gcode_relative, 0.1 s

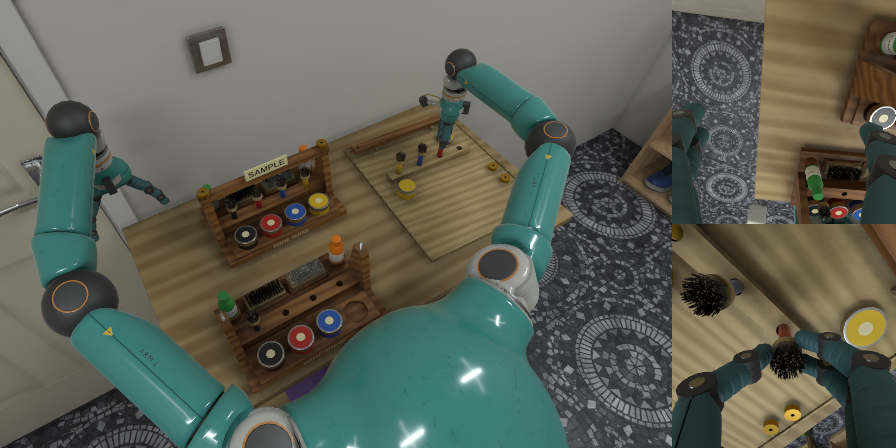R 535 -563 88, 0 -1 -100, 65 -76 0, 17, tips 0 -17 145, 12 17 147, -12 17 146. L 645 238 225, 0 0 -100, 0 -100 0, 126, tips 0 75 145, 12 -74 147, -12 -74 147. Base. Camera -68 218 924, 51 -35 -79, -58 -82 -1

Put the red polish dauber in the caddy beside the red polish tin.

T1 G91 G1 X-0.1 Y1.1 Z12.3 A0.0 B0.0 C0.0 S1.9
